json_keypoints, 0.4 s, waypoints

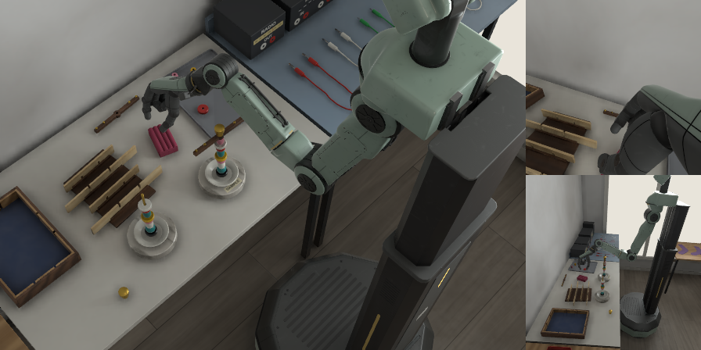R 638 170 161, -3 48 -88, 100 4 -1, 23, tips 20 27 148, 20 85 149, 8 52 88, -13 49 79. Base. Camera -325 785 1726, 35 -38 -85, -71 -70 2
{"arm": {"points": [641.9, 111.8, 266.0, 617.2, 168.8, 161.1, 659.7, 170.6, 160.7], "thumb": [19.6, 27.3, 148.1], "index": [19.8, 85.4, 149.4], "middle": [8.0, 52.4, 88.4], "ring": [-13.4, 48.5, 78.6]}, "base": [0.0, 0.0, 0.000]}

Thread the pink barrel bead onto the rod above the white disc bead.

{"arm": {"points": [686.8, 42.1, 243.1, 669.3, 101.4, 138.3, 710.0, 99.0, 138.0], "thumb": [19.6, 29.8, 148.0], "index": [19.4, 82.2, 149.2], "middle": [8.0, 52.4, 90.1]}, "base": [0.0, 0.0, 0.001]}
